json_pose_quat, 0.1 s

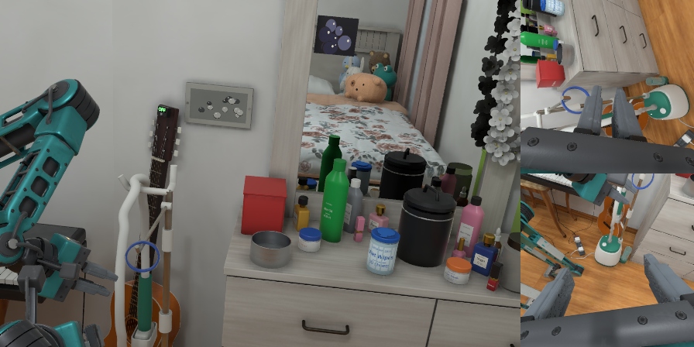R 430 -77 900, -17 79 -59, 88 39 26, 94. L 412 155 866, 58 58 -57, -34 -46 -82, 18. Camera 705 -657 1389, -4 94 -33, 99 7 8
{"right": {"position": [0.430, -0.077, 0.900], "rotation": [0.303, -0.438, -0.776, -0.338], "gripper": 0.094}, "left": {"position": [0.412, 0.155, 0.866], "rotation": [0.420, -0.833, 0.304, -0.195], "gripper": 0.018}}

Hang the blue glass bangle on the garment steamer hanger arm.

{"left": {"position": [0.412, 0.144, 0.868]}}
